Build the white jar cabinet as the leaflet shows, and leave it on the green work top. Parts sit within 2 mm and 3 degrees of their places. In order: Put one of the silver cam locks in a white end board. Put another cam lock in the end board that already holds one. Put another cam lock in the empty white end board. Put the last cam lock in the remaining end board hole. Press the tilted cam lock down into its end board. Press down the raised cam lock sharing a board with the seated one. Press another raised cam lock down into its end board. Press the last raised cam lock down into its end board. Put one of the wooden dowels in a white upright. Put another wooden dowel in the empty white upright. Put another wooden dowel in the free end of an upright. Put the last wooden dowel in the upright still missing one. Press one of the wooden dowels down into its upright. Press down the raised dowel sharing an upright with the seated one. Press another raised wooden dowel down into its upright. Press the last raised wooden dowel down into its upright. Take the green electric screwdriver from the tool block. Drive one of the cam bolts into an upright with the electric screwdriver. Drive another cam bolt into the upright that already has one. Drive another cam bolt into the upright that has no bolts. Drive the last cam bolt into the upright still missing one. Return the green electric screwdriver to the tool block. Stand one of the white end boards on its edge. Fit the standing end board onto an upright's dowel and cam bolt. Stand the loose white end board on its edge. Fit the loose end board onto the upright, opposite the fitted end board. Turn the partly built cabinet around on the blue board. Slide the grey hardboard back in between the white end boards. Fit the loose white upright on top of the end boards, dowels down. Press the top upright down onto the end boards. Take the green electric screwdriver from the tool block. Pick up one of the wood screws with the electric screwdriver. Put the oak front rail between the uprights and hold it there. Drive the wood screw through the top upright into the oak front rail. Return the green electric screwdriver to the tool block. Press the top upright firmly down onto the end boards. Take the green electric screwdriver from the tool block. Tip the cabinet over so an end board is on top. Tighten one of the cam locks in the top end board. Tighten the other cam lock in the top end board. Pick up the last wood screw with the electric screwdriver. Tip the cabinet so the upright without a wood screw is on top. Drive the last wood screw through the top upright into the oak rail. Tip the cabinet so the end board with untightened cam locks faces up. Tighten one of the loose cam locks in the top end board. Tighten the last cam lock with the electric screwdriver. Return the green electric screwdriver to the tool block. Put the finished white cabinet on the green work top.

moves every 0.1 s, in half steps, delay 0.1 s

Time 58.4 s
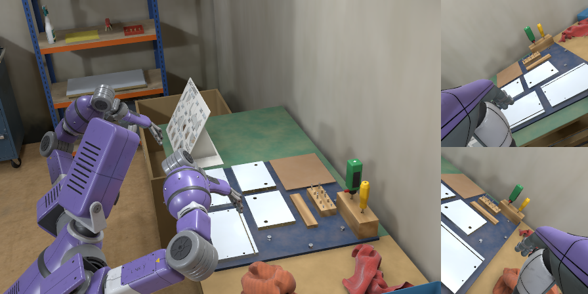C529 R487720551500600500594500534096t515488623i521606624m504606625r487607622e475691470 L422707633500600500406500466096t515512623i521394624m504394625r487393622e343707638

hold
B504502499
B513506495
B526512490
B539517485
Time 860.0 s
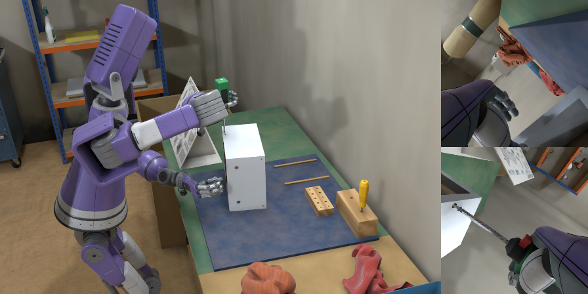C529 R504694685596508527472506596000t515546620i520559621m504547623r488555619e484653585 L485754636598483506494500600046t515484624i521423625m504423625r488422622e384744708

R500512500r500497499
Rm501488494r501493498
hold
Rr500502501
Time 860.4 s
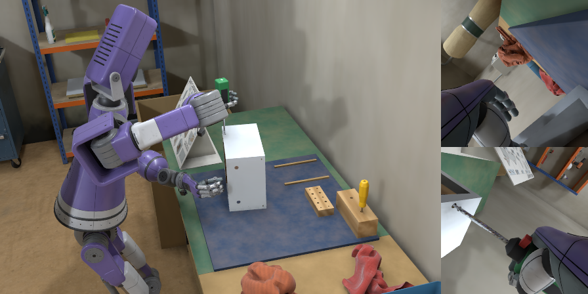C529 R504694685596507527472506596000t515546620i520559621m504547622r488556620e484653585 L485754636598483506494500600046t515484624i521423625m504423625r488422622e384744708

Rr499509503
hold
Rr499500500
Rr501491497
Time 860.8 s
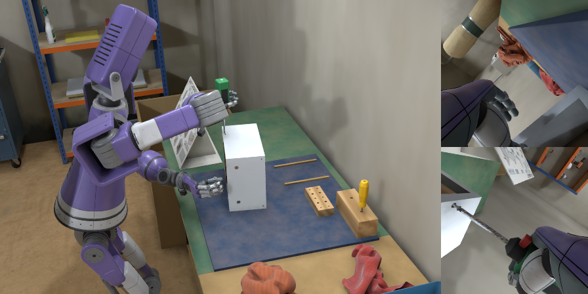C529 R504694685596507527472505596000t516546620i520559621m505548623r488560621e484653585 L486754636598483506494500600046t515484624i521423625m504423625r488422622e384744708

hold
Rr500499500
Rr499508503
R498512499
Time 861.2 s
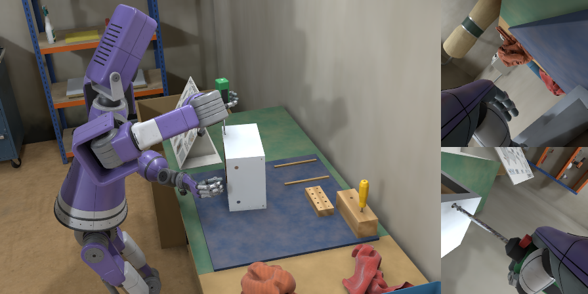C529 R504694685596507527472505596000t516546620i520559621m505548623r488554619e484653585 L485754636598483506494500600046t515484624i521423625m504423625r488422622e384744708

Rr500504501
Rt504535477r500496498
Rr501493497
hold
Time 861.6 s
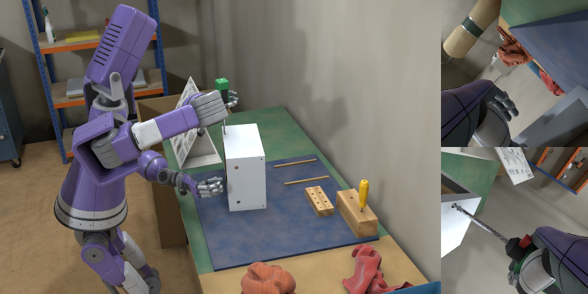C529 R504694685596507527472505596000t516546620i520559621m505548623r488561622e484653585 L486754636598483506494500600046t515484624i521423625m504423625r488422622e384744708

Rr500499500
Rr500503501
hold
hold
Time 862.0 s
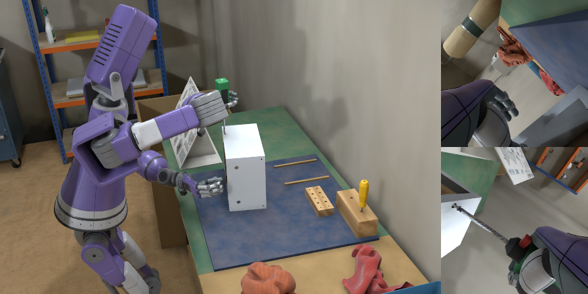C529 R504694685596507527472505596000t516546620i520559621m505548623r488557620e484654585 L486754636598483506494500600046t515484624i521423625m504423625r488422622e384744708

R498514499r500497499
hold
hold
Rr500502501
